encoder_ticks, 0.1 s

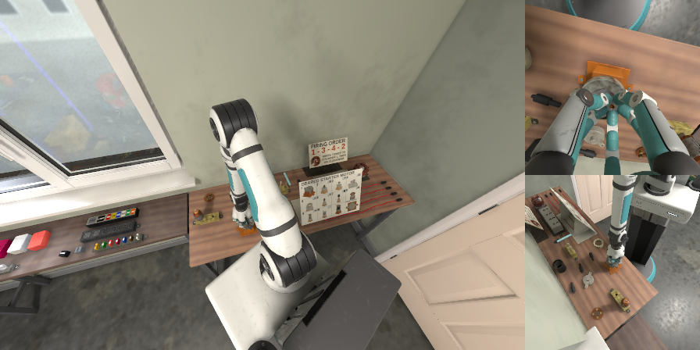R joints 11 43 133 2 4 -36, 392 -64 109, 0 0 -100, 92 39 0, 15, tips 0 -15 146, 14 -4 146, 9 12 146, -9 12 147, -15 -5 147. Torso joints 866. Base. Camera 1 136 1008, 49 -42 -76, -65 -76 0
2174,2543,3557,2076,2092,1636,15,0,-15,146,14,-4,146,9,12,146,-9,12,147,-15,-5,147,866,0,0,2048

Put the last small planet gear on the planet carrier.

2175,2555,3552,2078,2084,1632,0,0,-6,141,-1,2,137,0,0,138,0,0,138,0,1,137,866,0,0,2048
